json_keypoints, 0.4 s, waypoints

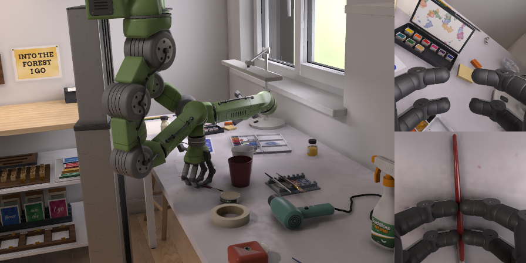R 205 -50 -2, 0 0 -100, 70 71 0, 1, tips 18 -9 130, 18 8 130, -18 9 130, -18 -9 130. L 390 466 120, -37 86 -34, 72 50 49, 21, tips 18 18 130, 18 -18 131, -18 -18 131, -18 18 131. Base. Camera 170 -1657 649, 2 96 -27, 100 -4 -5
{"right": {"points": [204.7, -49.6, 118.3, 197.4, -57.2, -1.7, 212.1, -42.3, -1.7], "thumb": [18.3, -9.3, 129.7], "index": [18.4, 7.6, 130.2], "middle": [-18.4, 9.1, 130.2], "ring": [-18.4, -9.4, 130.0]}, "left": {"points": [434.9, 362.3, 160.1, 404.9, 476.3, 129.6, 375.6, 455.9, 109.7], "thumb": [18.4, 18.4, 130.3], "index": [18.4, -18.5, 131.0], "middle": [-18.4, -18.2, 130.5], "ring": [-18.4, 18.0, 130.5]}, "base": [0.0, 0.0, 0.000]}

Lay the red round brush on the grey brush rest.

{"right": {"points": [210.6, -53.5, 168.2, 207.1, -60.3, 48.0, 220.8, -45.8, 48.5], "thumb": [18.3, -6.4, 128.3], "index": [18.4, 1.1, 126.2], "middle": [-18.4, 1.4, 126.3], "ring": [-18.4, -2.0, 126.7]}, "left": {"points": [435.0, 362.4, 160.1, 405.0, 476.3, 129.6, 375.8, 456.0, 109.7], "thumb": [18.4, 18.8, 130.6], "index": [18.4, -18.7, 131.1], "middle": [-18.4, -18.7, 130.8], "ring": [-18.4, 18.3, 130.7]}, "base": [-0.2, 0.0, 0.000]}
